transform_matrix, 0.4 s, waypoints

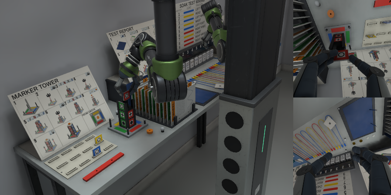R 329 -517 263, 29 -11 -95, 34 94 0, 50, tips 0 -34 145, 12 33 146, -12 33 146. L 398 98 193, 27 -2 -96, 21 98 4, 30, tips 0 25 144, 12 -18 145, -12 -27 147. Base. Camera -462 914 715, 61 -67 -43, -76 -65 -6
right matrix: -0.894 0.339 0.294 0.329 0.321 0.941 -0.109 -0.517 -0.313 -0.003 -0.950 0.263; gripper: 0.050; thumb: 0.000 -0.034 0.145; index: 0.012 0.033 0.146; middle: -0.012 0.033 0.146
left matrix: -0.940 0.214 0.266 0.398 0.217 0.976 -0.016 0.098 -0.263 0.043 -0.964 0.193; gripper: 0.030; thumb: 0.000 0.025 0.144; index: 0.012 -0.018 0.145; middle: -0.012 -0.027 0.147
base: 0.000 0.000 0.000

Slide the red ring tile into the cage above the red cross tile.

right matrix: -0.894 0.339 0.294 0.329 0.321 0.941 -0.108 -0.517 -0.313 -0.002 -0.950 0.263; gripper: 0.049
left matrix: -0.943 0.214 0.256 0.399 0.216 0.976 -0.020 0.084 -0.254 0.036 -0.967 0.186; gripper: 0.015; thumb: 0.000 0.019 0.143; middle: -0.012 -0.017 0.145
